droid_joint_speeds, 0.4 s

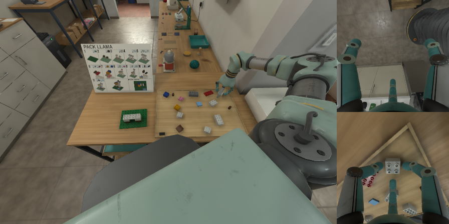R joints 79 78 -101 78 -110 80 -19, 405 -595 870, 0 0 -100, -100 6 0, 49, tips 0 -33 146, 28 16 147, -28 16 146. L joints 16 110 1 121 -103 117 -100, 291 448 1167, 0 0 -100, 0 -100 0, 142, tips 0 82 147, 71 -41 147, -71 -41 147. Torso joints 415. Base. Head -27 56. Camera 87 -33 1438, 50 -25 -83, -45 -89 0

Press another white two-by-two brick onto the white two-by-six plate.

[0.01, 0.00, -0.01, 0.00, 0.01, -0.01, 0.00, 0.72, 0.000, 0.020, 0.000, -0.017, -0.010, 0.000, 0.016, -0.009, 0.000, 0.00, 0.00, 0.00, 0.00, 0.00, 0.00, 0.00, 0.00, 0.000, 0.000, 0.000, 0.000, 0.000, 0.000, 0.000, 0.000, 0.000, 0.000, 0.000, 0.000, 0.000, 0.00, 0.00]
